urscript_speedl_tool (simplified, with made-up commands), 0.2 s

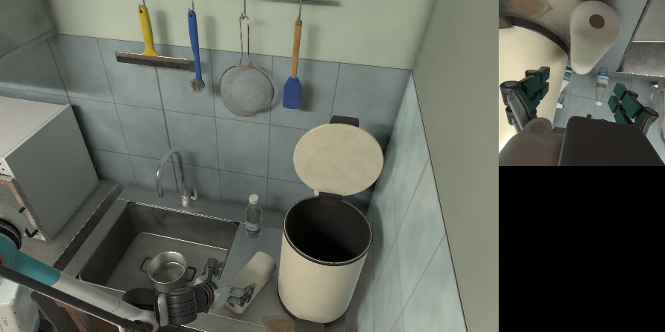R -42 973 610, 49 57 66, -81 1 59, 116. Camera 1130, 0 65 76, 100 0 0

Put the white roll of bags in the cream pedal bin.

speedl(in_tool([0.029, 0.002, 0.023, 0.00, 0.00, 0.00]), a=5)
rq_move(10)
